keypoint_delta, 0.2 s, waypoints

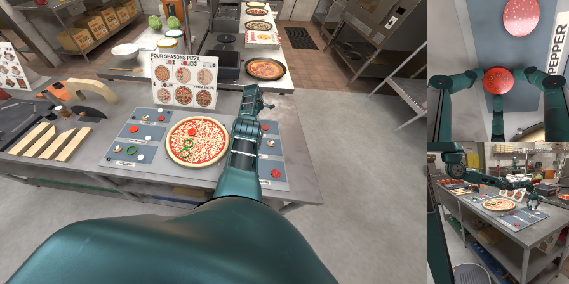R 219 620 595, 1 100 1, -68 1 -73, 54, tips 0 -34 152, 31 18 152, -31 18 152. Base. Head 23 55. Camera 650, 0 82 57, 100 0 0

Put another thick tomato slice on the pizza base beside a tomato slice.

R500503500495500495506500506t500505500i497498501m502498500 B500500500
